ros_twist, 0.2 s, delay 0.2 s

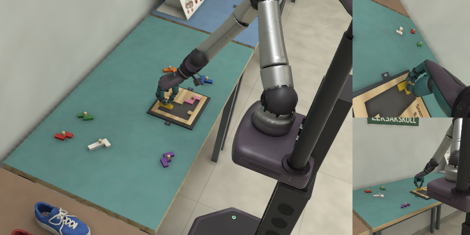R 490 -112 66, 2 -1 -100, 81 59 1, 5, tips 15 36 124, 24 54 126, 6 57 126, -10 41 63, -21 39 57. Base. Camera 37 1152 1256, 22 -69 -69, -91 -39 11

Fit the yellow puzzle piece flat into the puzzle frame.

twist: {linear: {x: 0.001, y: 0.002, z: -0.028}, angular: {x: -0.06, y: -0.06, z: 0.03}}
gripper: {position: 0.000}
thumb: {thumb_x: 0.000, thumb_y: 0.000, thumb_z: 0.000}
index: {index_x: 0.000, index_y: 0.000, index_z: 0.000}
middle: {middle_x: 0.000, middle_y: 0.000, middle_z: 0.000}
ring: {ring_x: 0.000, ring_y: 0.000, ring_z: 0.000}
little: {little_x: 0.000, little_y: 0.000, little_z: 0.000}
cmd_vel: {linear: {x: 0.000, y: 0.000}, angular: {z: 0.00}}
